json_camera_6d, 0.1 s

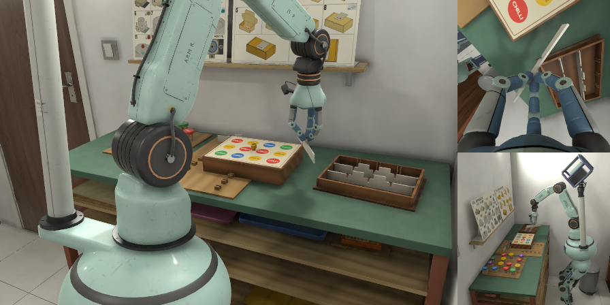R 216 -46 1080, 5 91 42, 100 -8 6, 0, tips 0 -10 147, 6 5 146, -6 4 146. Base. Camera 535, -5 -93 -37
{"arm": {"position": [0.216, -0.046, 1.080], "rotation": [-0.083, -0.411, 0.908, 0.995, -0.077, 0.056], "gripper": 0.000, "thumb": [0.000, -0.010, 0.147], "index": [0.006, 0.005, 0.146], "middle": [-0.006, 0.004, 0.146]}, "base": [0.000, 0.000, 0.000]}

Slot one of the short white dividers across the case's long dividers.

{"arm": {"position": [0.269, -0.043, 1.074], "rotation": [0.056, -0.424, 0.904, 0.997, -0.030, -0.075], "gripper": 0.000, "thumb": [0.000, 0.002, 0.141], "index": [-0.006, -0.003, 0.138], "middle": [0.006, -0.004, 0.138]}, "base": [0.000, 0.000, 0.000]}
